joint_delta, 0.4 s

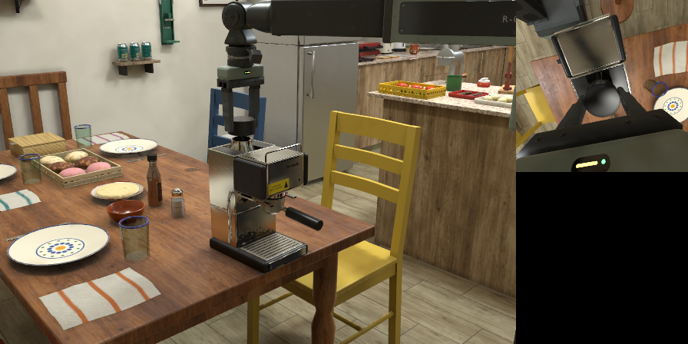R joints 69 232 0 -90 -160, 317 -704 327, 0 0 -100, 100 1 0, 67. Torso joints 843. Camera 1114 297 613, -62 -73 -31, -76 65 -1

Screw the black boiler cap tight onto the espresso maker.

R500500500500500490 T492
